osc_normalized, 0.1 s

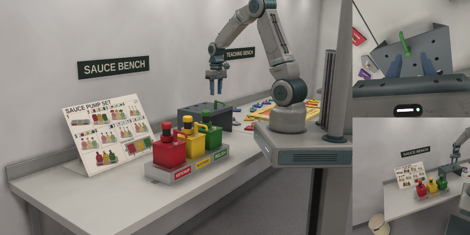R 321 -379 250, 0 0 -100, 81 58 0, 40. Base. Camera 508 1374 564, 1 -97 -25, -100 -1 -1

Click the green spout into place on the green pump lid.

[-0.004, -0.022, -0.017, 0.000, 0.000, 0.000, 0.28, 0.000, 0.000, 0.000]
